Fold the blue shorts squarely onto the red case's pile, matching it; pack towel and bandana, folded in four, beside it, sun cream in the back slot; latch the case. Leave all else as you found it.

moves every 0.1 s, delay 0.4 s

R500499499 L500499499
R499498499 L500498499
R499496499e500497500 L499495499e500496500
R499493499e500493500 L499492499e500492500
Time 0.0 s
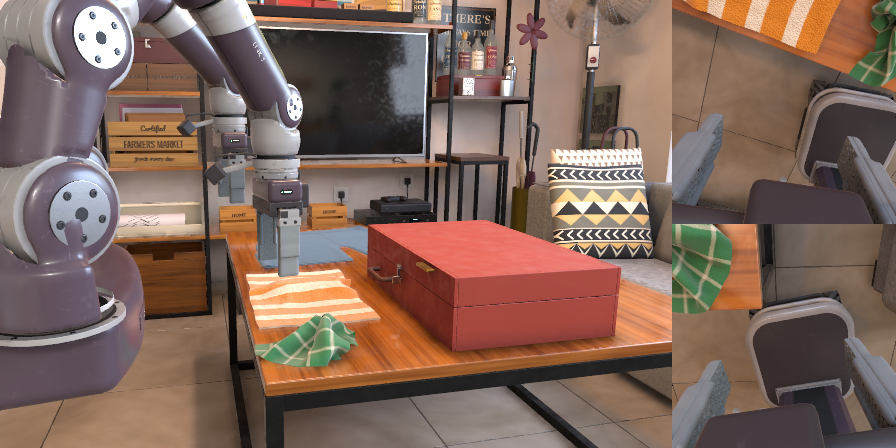C510 R477549455500600499539500408094e449447411 L446534533501600501539500408094e409441487

R500489499e500489500 L500489499e500490500
R500486499e500486500 L500486499e500487500
R500483499e500483500 L499482499e500483500
R499480499e500481500 L499480499e500480500
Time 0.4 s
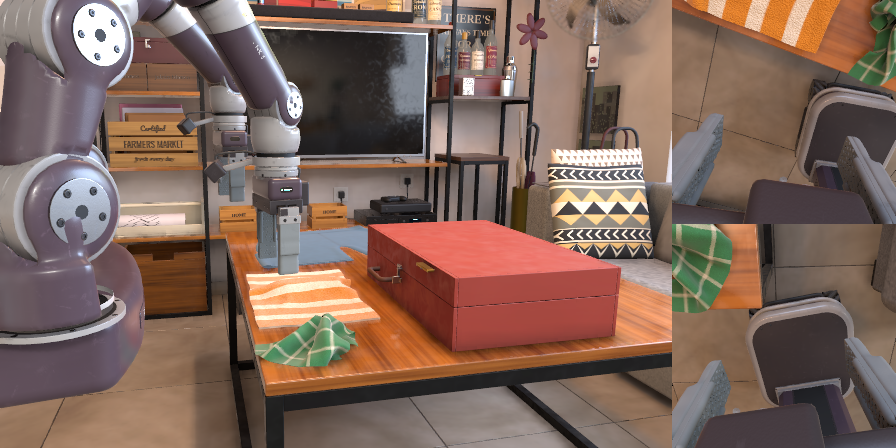C510 R477548455500600499539499408094e449446411 L446533533500600500539500408094e409441487

R499477499e499479499 L500477499e499479499
R500474499e499478498 L500474499e499479498
R500476499e499478498 L499475499e499479498
R499478499e500479499 L499477499e499479499
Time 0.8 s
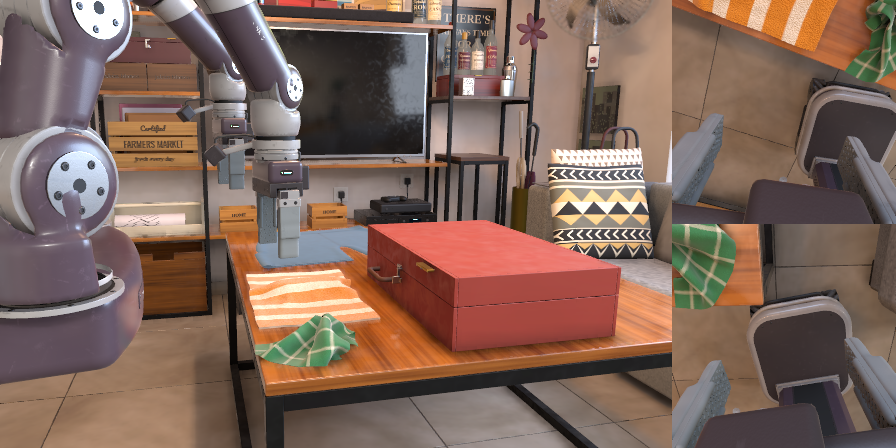C510 R477542455500600499539499408094e449441411 L446526533500600500539500408094e409435487

R499479499e500480500 L500479499e500480500
R500480499e500480500 L500480499e500480500
R500480499e500480500 L499480498e500480500
R500479499e500480500 L499478499e500480500
